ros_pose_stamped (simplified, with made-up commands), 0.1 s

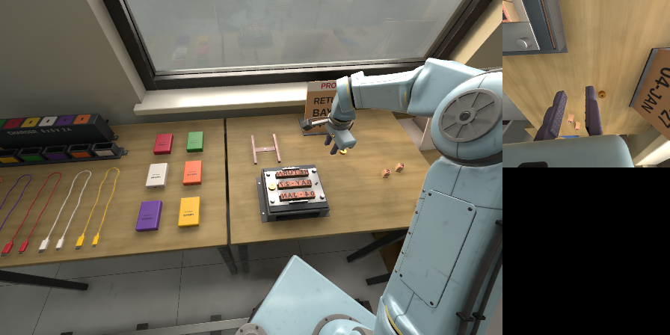R 511 310 117, 0 0 -100, 59 80 0, 30. Base. Camera -4 229 628, 45 35 -82, 62 -78 0
pose: {position: {x: 0.5107, y: 0.3102, z: 0.1169}, orientation: {x: -0.313, y: -0.950, z: -0.001, w: 0.000}}
gripper: {position: 0.0301}
base: {forward: 0.0000, left: 0.0000, turn_left: 0.000}

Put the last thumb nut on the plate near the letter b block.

pose: {position: {x: 0.5676, y: 0.2930, z: 0.1159}, orientation: {x: -0.216, y: -0.976, z: -0.002, w: -0.006}}
base: {forward: -0.0002, left: 0.0001, turn_left: 0.000}
